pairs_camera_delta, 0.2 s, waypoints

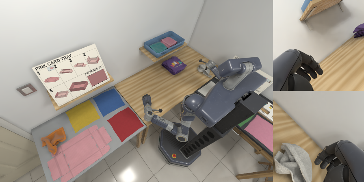R 789 -263 1534, 14 40 91, 59 -77 25, 40, tips 15 19 124, 21 74 125, 4 74 125, -13 74 121, -28 76 110. L 115 83 1299, 7 -1 100, 10 99 0, 35, tips 15 -22 124, 21 -72 126, 4 -72 125, -13 -72 122, -28 -75 109. Base. Camera 1225, 2 -58 -81

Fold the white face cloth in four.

R: position x=+13 y=+7 z=+5 rotation rx=+0.9 ry=+5.0 rz=+5.1 grip=+1 thumb thumb_x=+0 thumb_y=+0 thumb_z=+0 index index_x=+0 index_y=+0 index_z=+0 middle middle_x=+0 middle_y=+0 middle_z=+0 ring ring_x=+0 ring_y=-1 ring_z=+0 little little_x=+0 little_y=+0 little_z=+0 | L: position x=+0 y=+0 z=+0 rotation rx=-0.1 ry=+0.0 rz=+0.0 grip=+1 thumb thumb_x=+0 thumb_y=+0 thumb_z=+0 index index_x=+0 index_y=+0 index_z=+0 middle middle_x=+0 middle_y=+1 middle_z=+0 ring ring_x=+0 ring_y=+1 ring_z=+0 little little_x=+0 little_y=+1 little_z=+0 | base forward=+0 left=+0 turn_left=+0.0
